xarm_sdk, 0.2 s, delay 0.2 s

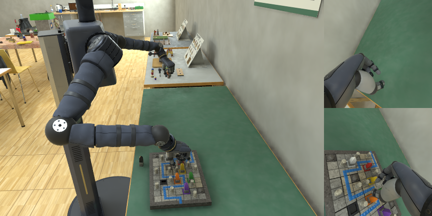R 261 -442 87, 1 -1 -100, 92 38 0, 8, tips 15 30 124, 15 64 125, 6 43 74, -10 40 66, -21 39 59. L 601 399 143, 0 0 -100, -37 93 0, 8, tips 15 -30 124, 15 -64 126, 6 -43 74, -10 -40 66, -21 -39 60. Base. Camera -73 -1124 732, 33 82 -46, 92 -39 -3
right.set_servo_cartesian([260.6, -442.3, 87.0, 179.8, 0.7, 112.4])
right.set_gripper_position(72)
right.move_thumb(14.6, 30.3, 124.2)
right.move_index(15.1, 63.5, 125.3)
right.move_middle(6.2, 43.3, 74.1)
right.move_ring(-9.9, 40.1, 65.8)
right.move_little(-21.2, 39.2, 59.4)
left.set_servo_cartesian([600.8, 399.0, 142.8, -179.8, -0.1, -158.5])
left.set_gripper_position(72)
left.move_thumb(15.3, -30.3, 124.1)
left.move_index(15.3, -63.6, 125.7)
left.move_middle(6.2, -43.4, 74.2)
left.move_ring(-10.0, -40.3, 66.3)
left.move_little(-21.5, -38.8, 59.8)
base.move(0.0, 0.0, 0.0)

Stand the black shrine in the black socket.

right.set_servo_cartesian([231.3, -403.0, 86.6, 180.0, 0.0, 146.9])
right.set_gripper_position(75)
right.move_thumb(14.7, 30.0, 124.2)
right.move_index(15.3, 62.4, 125.1)
right.move_middle(5.8, 43.6, 73.8)
right.move_ring(-10.1, 40.4, 65.3)
right.move_little(-21.7, 39.4, 59.0)
left.set_servo_cartesian([600.8, 399.1, 142.8, -179.8, -0.1, -158.5])
left.move_thumb(15.4, -30.2, 124.1)
left.move_index(15.2, -63.5, 125.6)
left.move_middle(6.1, -43.4, 73.8)
left.move_ring(-10.0, -40.4, 66.3)
left.move_little(-21.3, -38.7, 59.9)
base.move(0.1, 0.0, 0.0)
